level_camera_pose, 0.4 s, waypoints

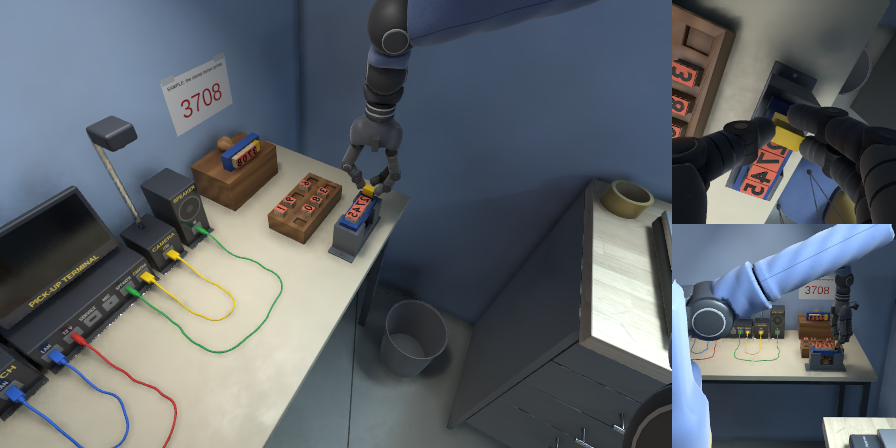R 111 525 621, 1 100 -1, 99 -1 -14, 14, tips 0 -19 176, 15 12 175, -15 24 179. Base. Camera 665, 4 74 67, 100 -6 0
R528631405501600499599499486014t500500500i500500500m500500500 B500500500

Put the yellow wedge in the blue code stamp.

R527635405505600497599494489001t500508497m500486496
